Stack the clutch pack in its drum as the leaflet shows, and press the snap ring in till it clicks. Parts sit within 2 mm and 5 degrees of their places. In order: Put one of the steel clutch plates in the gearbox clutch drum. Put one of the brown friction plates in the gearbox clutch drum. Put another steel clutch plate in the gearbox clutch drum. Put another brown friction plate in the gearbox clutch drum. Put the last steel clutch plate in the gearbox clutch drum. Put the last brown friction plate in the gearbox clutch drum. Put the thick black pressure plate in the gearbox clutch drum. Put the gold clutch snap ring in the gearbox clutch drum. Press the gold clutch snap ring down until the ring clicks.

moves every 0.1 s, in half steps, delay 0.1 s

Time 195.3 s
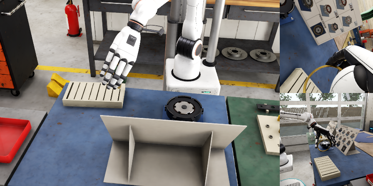C537 R480670509456589510493508401133t521492677i530639678m506655676r481653669l460638651e569607617

R590492459491502443500
R590494459491504443500
R590500459491504443500
R594502458491502443500
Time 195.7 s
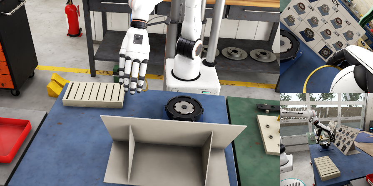C537 R502669499496600504494504400133t521492677i530639678m506655676r481653669l460638651e565608612

R594506458491502447500
R600510457492504453500
R604516456494504463500
R608522454495502472500
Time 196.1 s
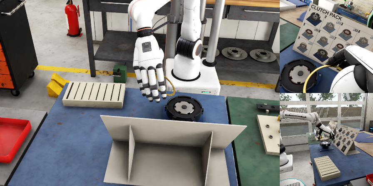C537 R526670490531595499493501400133t521492677i530639678m506655676r481653669l459638651e563608608

R599532459497500482500
R582540466
R549540480
R521536492
